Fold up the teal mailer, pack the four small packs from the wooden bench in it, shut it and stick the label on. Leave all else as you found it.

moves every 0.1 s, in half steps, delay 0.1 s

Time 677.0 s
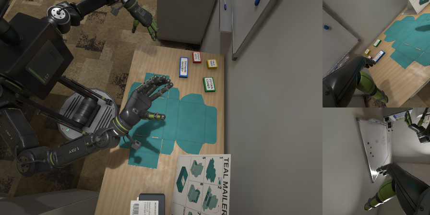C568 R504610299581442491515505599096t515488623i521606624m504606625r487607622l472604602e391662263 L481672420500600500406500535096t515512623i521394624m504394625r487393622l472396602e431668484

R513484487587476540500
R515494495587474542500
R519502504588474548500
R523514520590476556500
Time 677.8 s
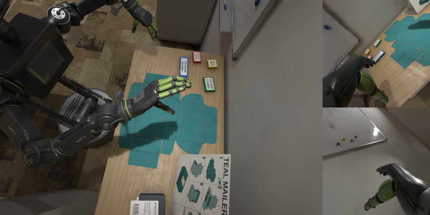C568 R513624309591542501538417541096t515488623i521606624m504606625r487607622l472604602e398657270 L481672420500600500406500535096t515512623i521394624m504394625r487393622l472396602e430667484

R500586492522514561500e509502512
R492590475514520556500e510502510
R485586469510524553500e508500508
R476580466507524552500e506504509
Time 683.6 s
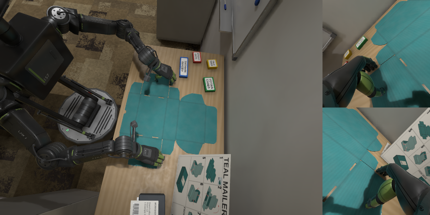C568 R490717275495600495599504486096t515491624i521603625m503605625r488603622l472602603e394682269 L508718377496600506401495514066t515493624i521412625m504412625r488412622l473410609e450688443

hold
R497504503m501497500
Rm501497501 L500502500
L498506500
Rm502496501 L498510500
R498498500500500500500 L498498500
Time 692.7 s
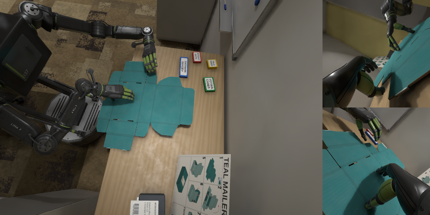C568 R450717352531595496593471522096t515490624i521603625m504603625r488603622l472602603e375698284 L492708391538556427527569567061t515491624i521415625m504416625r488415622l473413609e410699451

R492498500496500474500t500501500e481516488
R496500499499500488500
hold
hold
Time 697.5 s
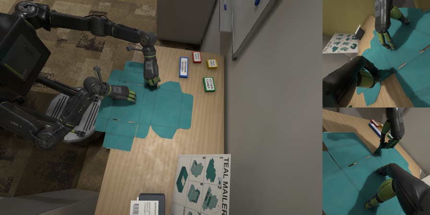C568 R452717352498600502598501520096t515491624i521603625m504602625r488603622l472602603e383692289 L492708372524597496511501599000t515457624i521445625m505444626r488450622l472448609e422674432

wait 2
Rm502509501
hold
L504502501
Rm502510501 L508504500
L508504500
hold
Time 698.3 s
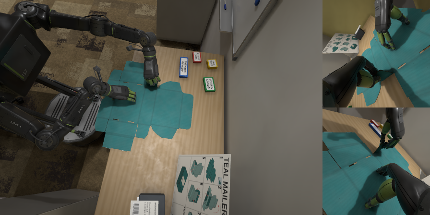C568 R452717352498600502598501520096t515491624i521603625m504604625r488603622l472602603e383692289 L492708372524597496511501599000t515458624i519446625m505445626r487451622l472449609e422673431

hold
Rm502507501 L497496503502500500500
L484490503502500498500
L475488506499500494500
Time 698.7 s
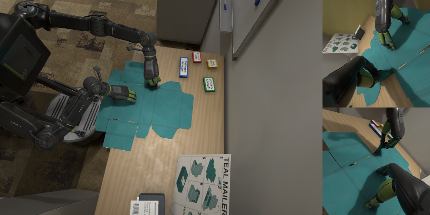C568 R452717352498600502598501520096t515491624i521603625m504604625r488603622l472602603e383692289 L491707372525597497511500599000t515458624i519446625m505445626r487451621l472449609e422675434

Rm502507501 L469488507497500488500
L462494506497500476500e481534574
L458498505494500462500t503473487r500499501
L452504505492500457500
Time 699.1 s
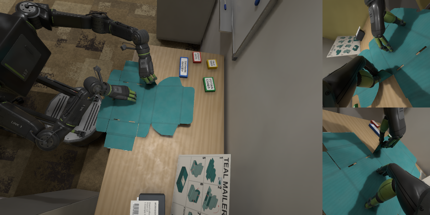C568 R452717352499600502598501521096t515491624i521603625m505603625r488603622l472602603e383692289 L487705374542591495511501599000t515458624i519446625m505445626r487452621l472449609e418682449

L450508505492500453500
L448514505492502453500
Rm501508501 L450520505493502459500
L454524504495500468500
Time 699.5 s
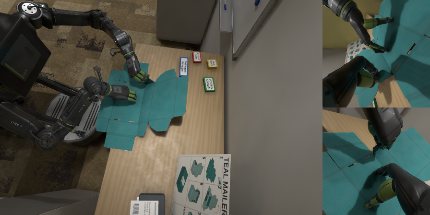C568 R452717352498600502598501521096t515491624i521603625m505603625r488603622l472602603e383692289 L479705375573567490512502599000t515458624i519446625m505445626r487452621l472449609e408692465

L458528503498500480500
L462532502498502490500
Rm501507501 L467534501499500496500
L482528502501500506500t501484494i501509497m500506497
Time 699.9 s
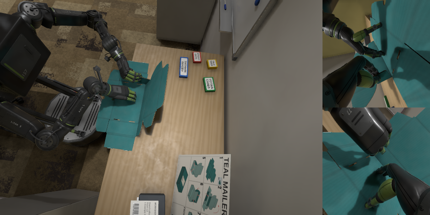C568 R452717352498600502598501521096t515491624i521603625m504604625r488603622l472602603e383692289 L471707376585552487513503599000t515458624i519446625m505445626r487452620l472449609e401698470

L504512501504500520500t500498500i500501500m500501500r500500501
Rm501505501 L522500499507500531500t500502500i499498500m500498500r500498500l500498500
L532494497506500538500t500503500i499496500m500496500r500495500l500496500
Rm501504501 L537494500506500538500t500509499i500490500m500490500r499486501l500489500
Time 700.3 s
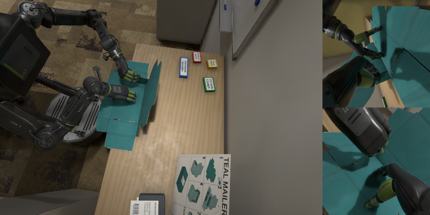C568 R451717352498600502598501521096t515491624i521603625m504605625r488603622l472602603e383692289 L471706376580559488513502599001t515461625i519445626m505445626r487452620l472449609e404695469

Rm501504501 L535496502506500538500t500516499i501483499m500485499r500481502l500483500
Rm501504501 L531500503506500536500t500513499i502483498m500490499r501478501
Rm501504502 L528502504505500534500t500507500i502487498m499493499r501482501l500491500
R497526497 L517486513506500529500t500507501i503488499m499493499r502481501l500490500
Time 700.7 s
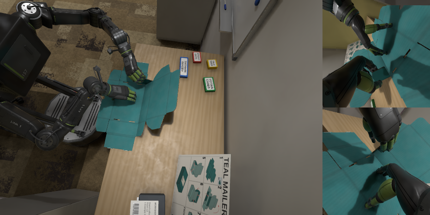C568 R452717352498600502598501521096t515491624i521603625m504604625r488603622l472602603e383692289 L478704376560580491512502599033t515475624i520426624m505429626r487433620l472432609e413686460

R497504497m500503502 L502448526505500521500t500505500i501499501m500495499r501491501
R498486498t500511500i500491500m500490500r500489500l500494503 L481432535498502519500t500511500i500497502m500491500r500493501l501488500
R500474498498496511500t500513500i500490500m499490499r500488500l500493504e513474501 L457450536489506517500
R501464494500480502500i500490500r500489500 L429476532474512512500t500507500r499499500
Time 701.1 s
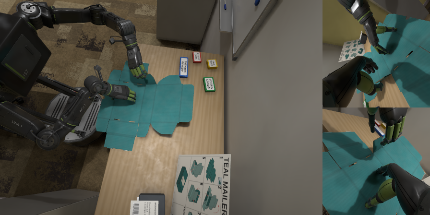C568 R452715352493600501597507521085t515498625i521596626m504599626r488597622l472599605e385688289 L476695382545589490513504599049t515484624i521420625m504421625r488418621l472419609e414680463

R503468485502454498500i500497500m500496500l501494503 L395498527450520505500l500498500
R510476479501434496500i500497500m500495500r500498500l501497501 L380514520437526502500e400562602
R513482477503426495500m500495500l500497501 L382520514439524501500
R517484474503422495500t500503501i500501500m500501500e505476493 L391522506443522500500e400558557
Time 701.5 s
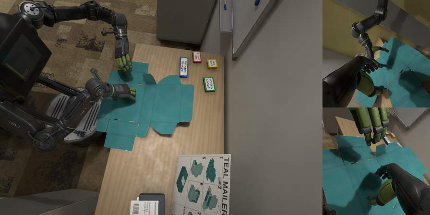C568 R453710349494600500586505550072t515504624i521590626m504593626r488590622l473592608e384685286 L456695386539582457525535590055t515488624i521418626m504418625r487418621l473416609e400689479

R516488472503420493500t500500501i500500499m500498500 L394532493454518494500e408556537
R515490474502420491500 L393542481467514483500
R508504482503440493500t500499500i500499500 L392556465478510476500
R504520489502466498500 L399566451486506472500
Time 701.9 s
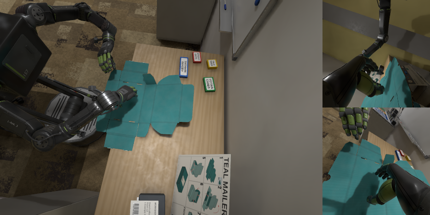C568 R458707343499600500538500593070t515504625i521589625m504590625r488590622l473589609e387680289 L430703383536557426542561567055t515488624i521418626m504418625r487418621l473415609e374705488

R501538494500486500500 L424568445492502473500
R500546498 L453564447496500474500
R498544498500500498500 L477558454501496477500
R498536498 L489550461502494481500
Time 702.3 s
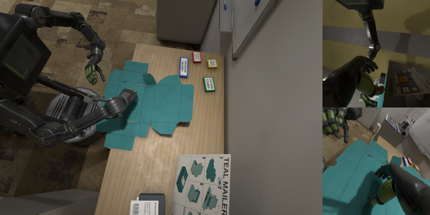C568 R458716343500600500528500596070t515504625i521589625m504589625r488590622l473589609e387684290 L416717371545545423555554564055t515488624i521418626m504418625r487418621l473415609e364717481

R498526498 L495528477501496487500
R497534497m500501500 L498508492501498496500
R497536497
R497536495t499503500
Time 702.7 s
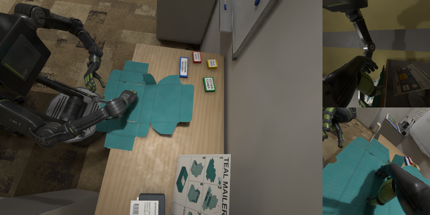C568 R458717343502600500528499596071t515502624i521589625m504588625r488590622l473589609e387684291 L415722368551542425557549566055t515488624i521418626m504418625r487418621l473415609e363720479

Rm500503501
Rt499504500
Rm500503501
Rt500505500i500501500
Rm500503501
Rm500504501 L503500495
Rt500505501
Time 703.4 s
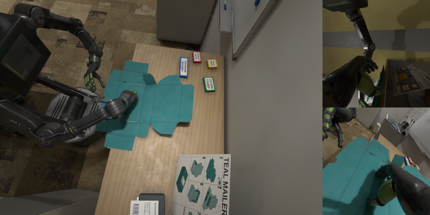C568 R458717343502600501528499596071t515503624i521590625m504589625r488590622l473589609e387685291 L415722367551542425557549566055t515488624i521418626m504418625r487418621l473415609e363720479

Rt500505501l500502499
Rt500506501
hold
Ri501500500 L514500497
L540500495
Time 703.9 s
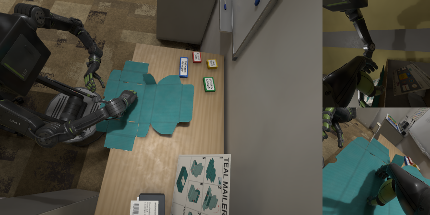C568 R458717343502600500528499596071t515503624i521590625m504589625r488590622l473588610e387685291 L415722367551542425557549566055t515488624i521418626m504418625r487418621l473415609e363720479

Rt499507501 L552498493
Ri501499501m500504502 L541492493500498502500
L526478496501498506500
Rt499507501 L516462498502500510500
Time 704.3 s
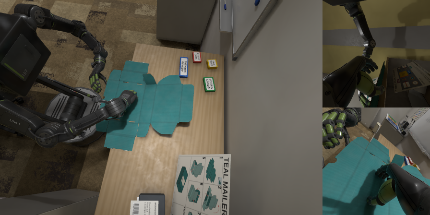C568 R458717343502600500528499596071t515503624i521590625m504589625r488590622l473588610e387684291 L423721366551542425556549566055t515488624i521418626m504418625r487418621l473415609e368721475

Ri500499500 L516452498502502518500
Rt500506500m500501500 L520450498502504528500t497500500
Rt500512500i500496500m500498500 L526450498501504533500t495500500
Rt501520499i500492500m500495500 L532454497501504533500t494499500e551470497
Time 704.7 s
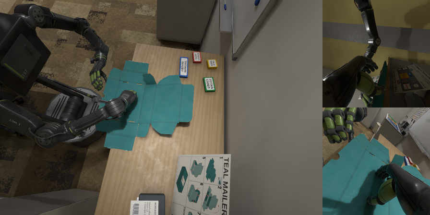C568 R458717343502600500528499596071t515503624i521589626m504589625r488590622l473588610e387685291 L426711366542551425548558566056t519489625i521418626m504418625r487418621l473415609e379715476

L536460496501506531500e549474491
Rt501517500i500493500m500496500 L542466497500504529500t494498499
Rt500513500i500495500m500498500 L546474496500504527500t493498499
Rt500509500i500497500m500499500 L550480495501502522500
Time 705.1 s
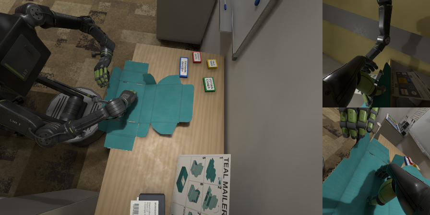C568 R458717343502600500528499596069t515504624i521588625m504588625r488590622l473588610e387684291 L433704365526559423535568564056t518489624i521418626m504418625r487418621l473415609e388711472

Rt500507500 L552488493502500516500t492498499
Rt500506500i500498500m500500501 L556498492502500510500
Rt500505500i500499500 L554508492501500504500t490497499
Rt500504500m500501500 L546512494500500502500
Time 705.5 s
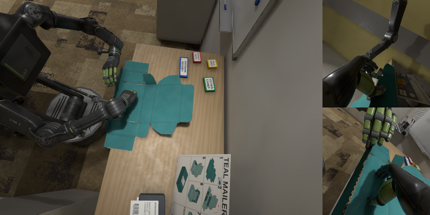C568 R458717343502600500528499596069t515503624i521588625m504587625r488590622l473588609e387685291 L443702364518562423527572564054t518487624i521418626m504418625r487418621l473415609e395709466

Rt500504501 L534512495t491500500
Rt500503501i500500501 Lt493502500
L493504497501498496500t494504500
Rm500502501 L459498501504498489500t495505500e481494535
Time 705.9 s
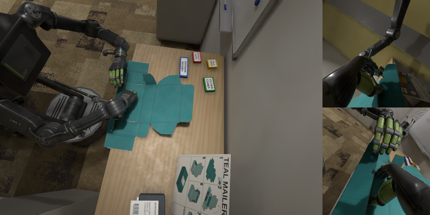C568 R458717343501600500528499596069t515503624i521588625m504588625r488590622l473588609e387685291 L447703363518562423526572564051t512484624i521418626m504418625r487418621l473415609e396710464

Ri500501500 L439500513505498487500t497506500
Rt500502500 L445510531505496487500t501506501
L461518547505496487500t502505501
L477526564505496487500t502504500
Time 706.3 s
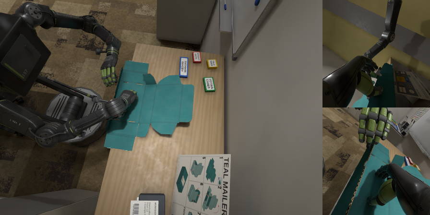C568 R458717343501600501528499596070t515503624i521588625m504589625r488590622l473588609e387684291 L437704367525562426531567567055t510488624i521418626m504418625r487418621l473415609e390708473

L485528573503498487500t503502500
L485522573502500489500t503499500
L498510558t503497500
L526496533500500502500e500488510
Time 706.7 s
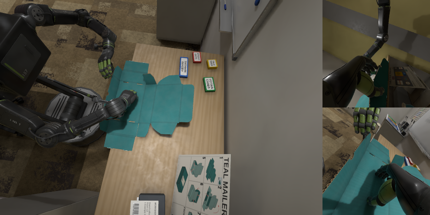C568 R458717343502600501528499596070t515503624i521588625m504588625r488590622l473588609e387685291 L433708383533561428536563569058t513491624i521418626m504418625r487418621l473415609e377707485

L549486510501500506500e533488491
L560482493504500509500
L559484479505500511500
L556486467507498513500
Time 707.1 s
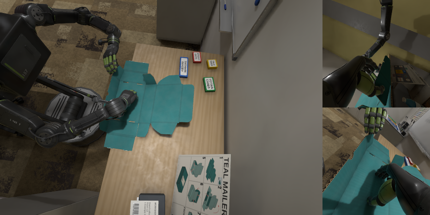C568 R458717343502600501528499596070t515503624i521588625m504588625r488590622l473588609e387685291 L443706386530564429533563570055t516488624i521418626m504418625r487418621l473415609e385705482

L547488455507496515500
L535490447509496512500
L520492440508496510500
L499496439508496508500t498500500
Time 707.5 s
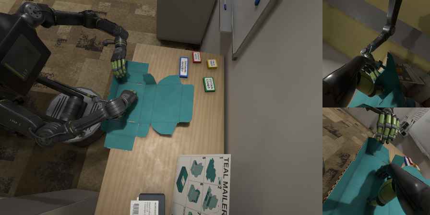C568 R458717343502600501528499596070t515503624i521588625m504588625r488590622l473588609e387685291 L451704378525570433526562574055t516488624i521418626m504418625r487418621l473415609e394703475

L484500444508498507500
L479500451505498505500e515492486
L482502465503498503500e509492494
L492502481
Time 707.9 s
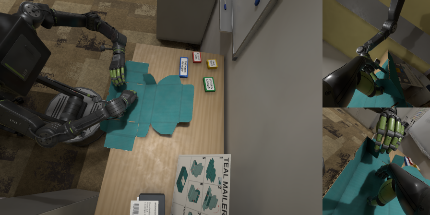C568 R458717343502600501528499596070t515503624i521588625m504588625r488590622l473588609e387685291 L449703367522575437521559578056t514489624i521418626m504418625r487418621l473415609e399701470

L502500510498500498500t500498500
L512492546494502493500t501498500
L514492575491504488500
L510498592488506482500
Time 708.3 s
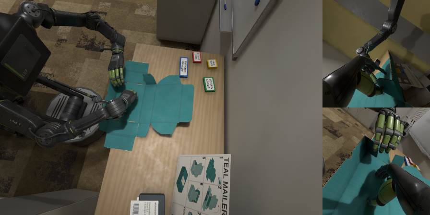C568 R458717343502600501528499596070t515503624i521588625m504588625r488590622l473588609e387684291 L449702371525572435523560576055t514488624i521418626m504418625r487418621l473415609e396701474

L491510598485508477500t501500500
L460530597483508471500
L441548593482508467500e395526554
L448562587484510465500e401528536
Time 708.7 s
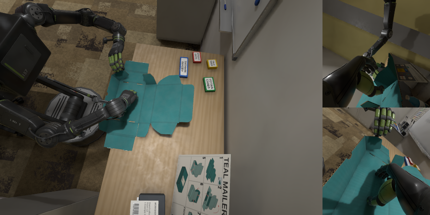C568 R458717343502600501528499596070t515503624i521588625m504588625r488590622l473588609e387684291 L445704390532561427537563569055t515488624i521418626m504418625r487418621l473415609e383705483

L468568567486508464500e428534508
L490572531490506472500e462538484
L503560505496504480500e487530476
L505532497
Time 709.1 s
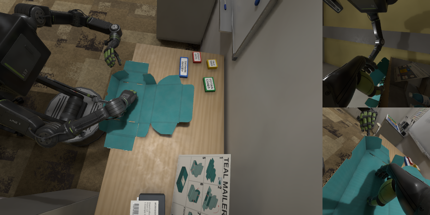C568 R458717343502600501528499596070t515503624i521588625m504588625r488590622l473588609e387685291 L438720404541542419557557559055t515488624i521418626m504418625r487418621l473415609e367714484

hold
hold
L503500497500500500500
hold
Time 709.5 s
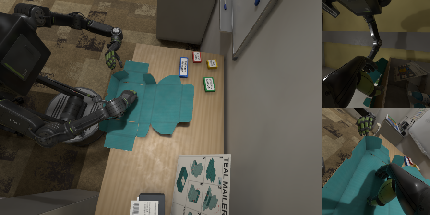C568 R458717343502600501528499596070t515503624i521588625m504588625r488590622l473588609e387685291 L438722404542541419559556559055t515488624i521418626m504418625r487418621l473415609e367714484

hold
L527498494
L549494491
L549488489502500502500
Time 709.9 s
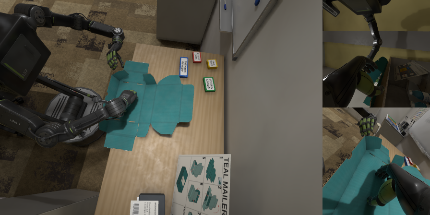C568 R458717343502600501528499596070t515503624i521588625m504588625r488590622l473588609e387685291 L443721403542541419559556558055t515488624i521418626m504418625r487418621l473415609e371715481

L535480490503498503500
L522460489506494509500
L513440487509492514500t500501500e518466525
L509430477514488515500
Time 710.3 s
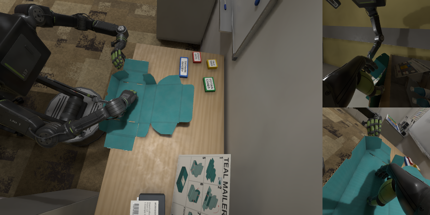C568 R458717343502600501528499596070t515503624i521588625m504588625r488590622l473588609e387685291 L448715402542545421554557562055t516488624i521418626m504418625r487418621l473415609e376713480

L507434466518484517500
L506440445522482518500t499500500
L504448427527480519500
L502462418526480517500t498497500
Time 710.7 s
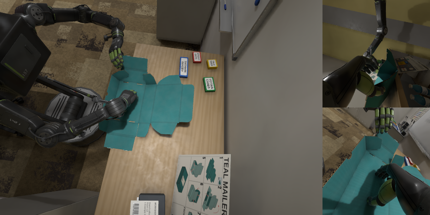C568 R458717343502600501528499596070t515503624i521588625m504588625r488590622l473588609e387685291 L450700391544565438536551578058t516491624i521418626m504418625r487418621l473415609e386699486

L500476418523482513500
L499492422521486510500t499496500
L499506429518490508500
L498516435511492506500t500496500
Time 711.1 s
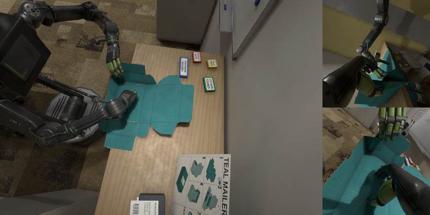C568 R458717343502600501528499596070t515503624i521588625m504588625r488590622l473588609e387685291 L450698375545577455523539589057t513490624i521418626m504418625r487418621l473415609e399693478

L495520442507494503500t501495500
L494520454
L495516466502500502500t503495500
L497512478
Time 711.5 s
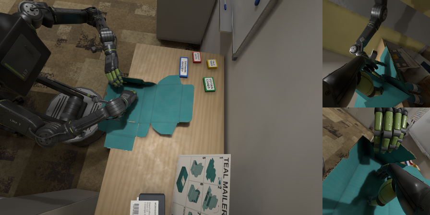C568 R458717343502600501528499596070t515503624i521588625m504588625r488590622l473588609e387685291 L449701367546579459520536591056t512489624i521418626m504418625r487418621l473415609e402694472

L499504496t505495500
L502486526496502501500
L502470557494502499500t506498500i500497499m500498500r500497500l500498500
L506474585494504499500t504500500
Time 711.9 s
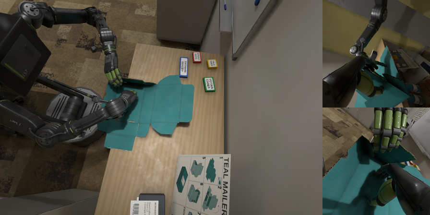C568 R458717343501600501528499596070t515503624i521588625m504588625r488590622l473588609e387685291 L448700369545579458520537591054t515487624i521418626m504418625r487418621l473415609e402694472

L507488599492506502500t502504500i500495500m500495500r500495500l500496500
L501498598493506504500t500508500i500495500m500494500r500494500l500495499
R497530495 L493494588495504507500t498507500e447472559
R497498495t500501501i500502500m500502500r500501500l499504499 L474462559512496518500t498505500i500498500e477444544
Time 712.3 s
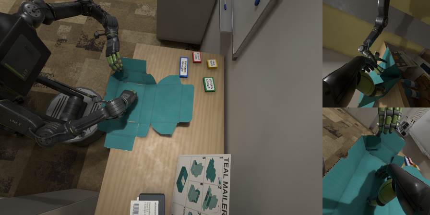C568 R458717343501600501528499596070t515503624i521588625m504588625r488590622l473588609e387685291 L448696392542577452523543588067t517493624i521412625m504411625r487411621l473410609e389688490

R498460492t500506500i500497500m500496500r500495500l499499500 L461428527528490526500t498502500
R502428489502502500500t501513500i500494500m500496500 L473416479532488526500
R503420479505504493500t501523499i500488500m500494500l500497500 L497422441528488523500
R519430445513508483500t500501500i500499500m501500500 L517446418524490525500
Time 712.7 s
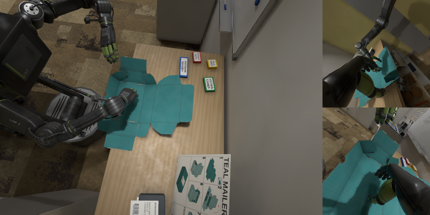C568 R459705341502600502529498596052t516517624i521582625m504585625r488585622l472587609e388679289 L443681391529591472509527596070t515496624i521411625m504411625r487410621l473410609e401677484

R535442408523514472500t499493500m500499500 L532472413523494532500
R545454381531522463500e456514438 L550496409520494536500
R549466370535524453500t500498500i500499500m500497500r500498500l500498500e451528443 L560512409516494537500
R547486379532518448500 L553526415516496527500
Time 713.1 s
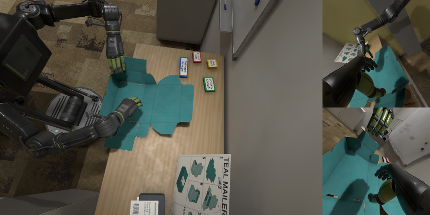C568 R470695318531593521538468587058t515511624i521584625m504584625r488584622l473586609e379682277 L452680371503599488499512599070t515496624i521411625m504411625r487410621l473410609e419670457

R543512396523510446500t500501500r500498500 L542534423513500513500
R536550420512502444500 L534546431511502502500
R530578442502494446500 L527558439509504494500
R528580467501490459500 L517566457507502492500
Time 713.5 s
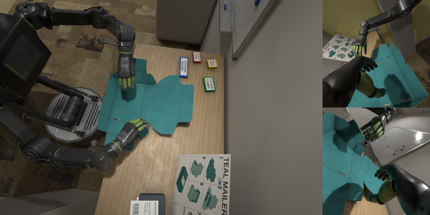C568 R480703299565570530521445581055t515512624i521582625m504582625r488583622l472585609e374693278 L460690356498600499500501600070t515496624i521411625m504411625r487410621l473410609e423669437

R525566492502490473500 L507574478
R518540508501492485500 L503582493500500498500
R506516509 L500590500e491544504
L498580500e491536506
